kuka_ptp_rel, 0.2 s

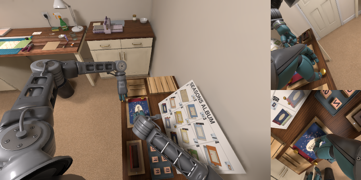R joints 64 3 -93 99 39 -60 -137, 407 252 94, 47 84 -26, -12 -23 -96, 0, tips 33 78 94, 29 110 121, 5 40 64, -10 37 58. L joints 62 74 -81 89 118 -85 -114, 405 412 45, 0 0 -100, 53 85 0, 33, tips 15 -23 124, 23 -71 125, 6 -71 125, -10 -40 66. Torso joints 435. Base. Head 48 55. Camera 209 54 685, 39 43 -82, 74 -67 0

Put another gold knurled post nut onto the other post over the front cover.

L: PTP_REL {A1 -0.72, A2 -0.38, A3 -0.17, A4 -0.59, A5 -0.18, A6 0.65, A7 -0.63}
L: GRIP(33.3)
